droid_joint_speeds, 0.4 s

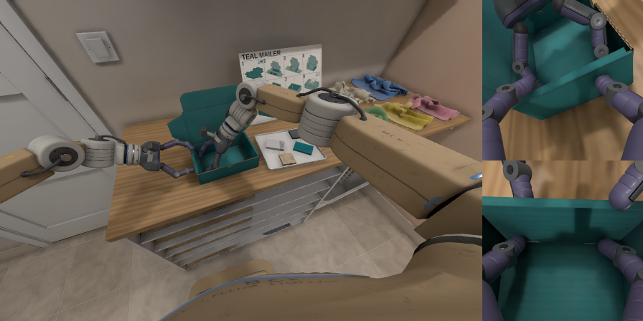R joints 83 3 -85 38 -65 26 124, 500 5 28, -6 66 -75, 100 8 0, 75, tips 0 -47 146, 0 45 147. L joints 77 32 -87 78 -32 26 122, 498 42 70, 11 -87 -48, -91 11 -40, 63, tips 0 42 145, 0 -38 147. Torso joints 464. Base. Camera 101 -21 480, 63 -19 -76, -28 -96 0

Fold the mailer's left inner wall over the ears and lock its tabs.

[0.02, -0.03, 0.00, -0.02, 0.00, 0.00, 0.02, 0.43, 0.000, 0.003, 0.002, 0.000, 0.000, 0.000, -0.03, -0.01, -0.01, -0.04, 0.02, 0.01, -0.04, 0.53, 0.000, -0.002, 0.002, 0.000, 0.000, 0.000, 0.000, 0.000, 0.000, 0.000]
